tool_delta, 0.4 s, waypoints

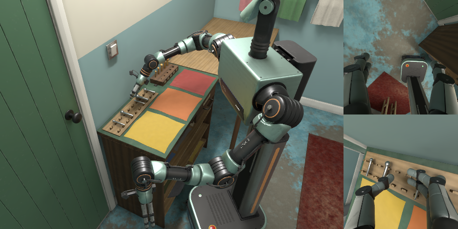R -231 928 1244, -50 83 -25, 8 33 94, 28, tips 0 -23 146, 12 22 147, -12 22 147. L -94 934 520, 0 100 0, -24 0 97, 126, tips 0 75 145, 12 -74 147, -12 -74 147. Base. Camera 1828, 0 66 75, 100 -1 0

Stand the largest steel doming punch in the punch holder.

R468552491466465521501t500500500i500500500m500500500 L500500500500500500500 B500500500
